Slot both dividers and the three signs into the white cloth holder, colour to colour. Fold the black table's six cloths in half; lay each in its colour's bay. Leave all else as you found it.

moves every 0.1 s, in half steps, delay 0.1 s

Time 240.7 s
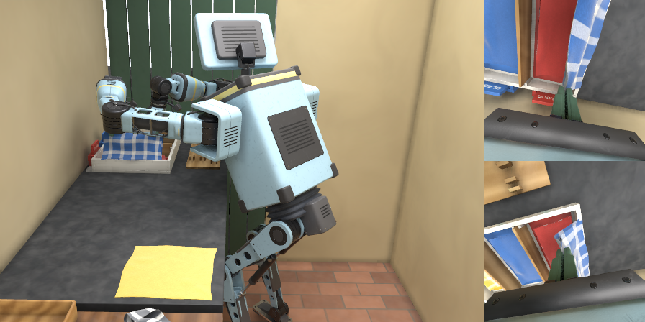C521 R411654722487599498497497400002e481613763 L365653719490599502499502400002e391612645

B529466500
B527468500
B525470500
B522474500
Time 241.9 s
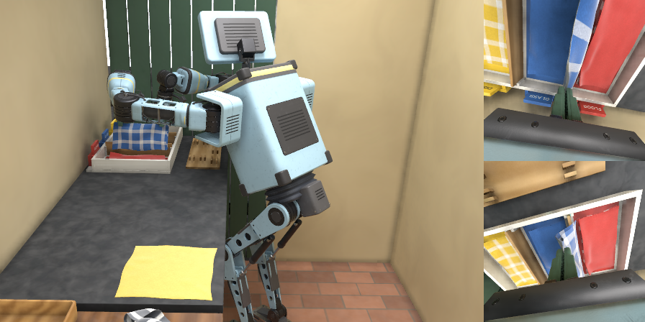C521 R412654755487599498497497400002e482613796 L366653753490599502499502400002e392612678

hold
hold
hold
hold
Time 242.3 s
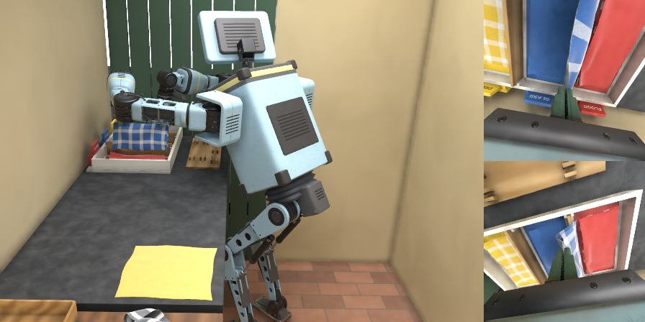C521 R412654755487599498497497400002e482613796 L366653753490599502499502400002e392612678

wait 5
R500504504 L500504506
R499510510 L499510512
R499518518 L499518518500500502500
R498524524 L498522524
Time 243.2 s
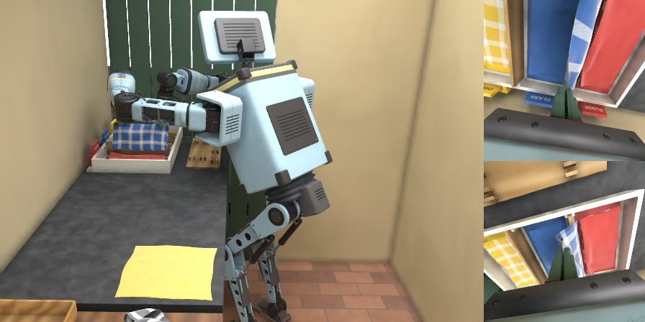C521 R412655756488599498497497400002e482614797 L366654754490599502498502400002e392613680

R498526526500498502500 L498526526
R500526524 L498526526500500502500
R500526524 L498524526
R498524524 L498524526
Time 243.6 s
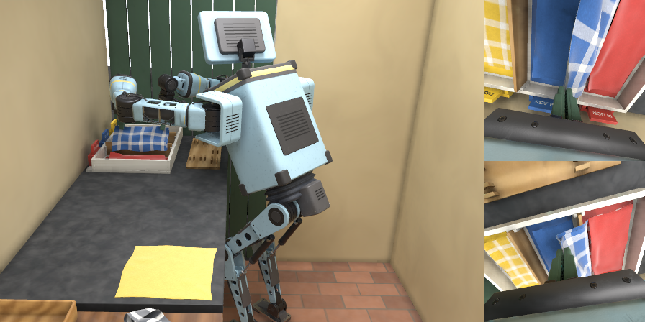C521 R412660761487599498498497400002e484617801 L366659760488599501499501400002e393615685

R498526524 L498526526502500502500
R498526524500498500500 L496526526
R500526522 L498524524500500502500
R501526518 L498524522500500502500
